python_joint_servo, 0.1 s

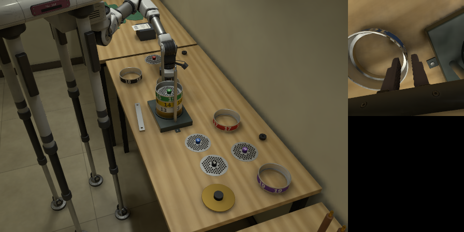R joints -29 97 110 137 100 71 -73, 496 -188 53, 0 0 -100, -58 -82 0, 20. Torso joints 663. Base. Camera -383 -1276 1034, 49 58 -65, 77 -64 0
arm.servo_j([-0.505, 1.695, 1.915, 2.389, 1.737, 1.247, -1.276])
arm.gripper.move(0.020)
torso.move(0.663)
base.move(0.000, 0.000, 0.000)

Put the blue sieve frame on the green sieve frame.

arm.servo_j([-0.495, 1.671, 1.957, 2.378, 1.784, 1.234, -1.286])
